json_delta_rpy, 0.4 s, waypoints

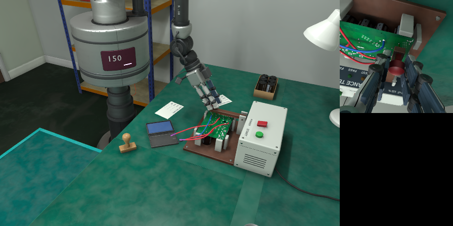R 444 312 124, 39 40 -83, -71 70 0, 25. Camera 1214 -149 695, -77 28 -58, 34 94 0

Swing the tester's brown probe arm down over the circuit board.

{"arm": {"position": {"x": -2.9, "y": -2.1, "z": -3.0}, "rotation": {"roll": -0.8, "pitch": 0.8, "yaw": 0.0}, "grip": 0.47}}
